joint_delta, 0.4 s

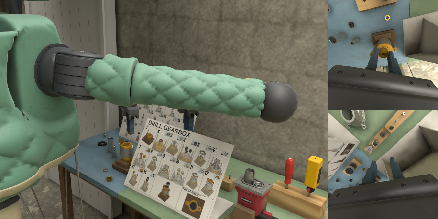R joints 78 62 -90 124 79 -85 100, 621 -284 228, -1 0 -100, -61 -80 1, 34. L joints 77 29 -96 123 -107 87 -116, 546 -26 184, 0 1 -100, -52 -85 0, 24. Torso joints 745. Base. Camera -545 -954 762, 78 53 -32, 57 -82 1

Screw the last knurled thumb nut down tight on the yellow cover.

R500499500500500499501500 L486460482500478493475477 B500500500
